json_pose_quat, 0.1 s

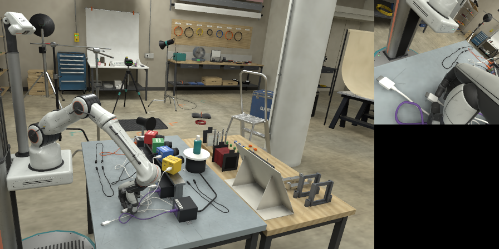R 422 -356 -1, 0 0 -100, -33 94 0, 4, tips 24 47 155, 25 83 157, 9 61 105, -14 57 94, -30 55 85. Base. Camera 189 -1510 836, 38 87 -31, 92 -38 8
{"arm": {"position": [0.422, -0.356, -0.001], "rotation": [0.000, 0.167, -0.986, 0.002], "gripper": 0.004, "thumb": [0.024, 0.047, 0.155], "index": [0.025, 0.083, 0.157], "middle": [0.009, 0.061, 0.105], "ring": [-0.014, 0.057, 0.094], "little": [-0.030, 0.055, 0.085]}, "base": [0.000, 0.000, 0.000]}

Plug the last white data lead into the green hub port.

{"arm": {"gripper": 0.000, "thumb": [0.025, 0.050, 0.153], "index": [0.026, 0.079, 0.155], "middle": [0.009, 0.061, 0.100], "ring": [-0.014, 0.057, 0.090], "little": [-0.029, 0.055, 0.081]}}
